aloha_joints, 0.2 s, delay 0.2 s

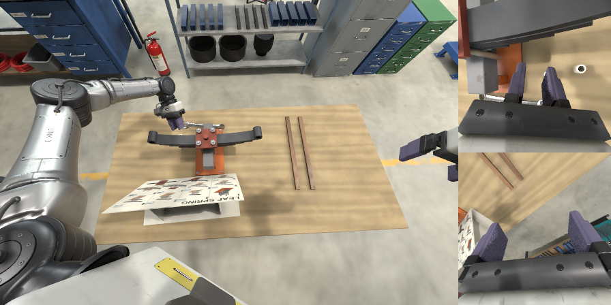R joints 116 54 -113 98 -76 86 -139, 530 -330 1237, 0 0 -100, 0 -100 0, 94. L joints 72 56 -107 68 127 -84 13, 451 416 944, -47 -47 -74, -32 88 -36, 27. Torso joints 470. Base. Camera 211 26 1594, 33 17 -93, 46 -89 0
[1.259, 0.980, -1.861, 1.192, 2.216, -1.467, 0.234, 0.29, 2.018, 0.944, -1.968, 1.718, -1.321, 1.509, -2.426, 1.00, 0.470, 0.000, 0.000, 0.000]

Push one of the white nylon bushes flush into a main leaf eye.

[1.182, 0.874, -1.891, 0.936, 2.341, -1.587, 0.588, 0.29, 2.018, 0.944, -1.967, 1.719, -1.320, 1.508, -2.426, 1.00, 0.470, 0.000, 0.000, 0.000]
